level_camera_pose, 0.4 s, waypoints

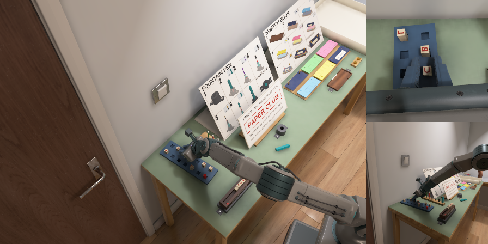R -93 1349 806, -54 74 41, 61 0 80, 23. Base. Camera 1389, -6 81 58, 100 7 0
R477837452446574541561500580023 B500500500

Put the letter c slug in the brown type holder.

R477838452
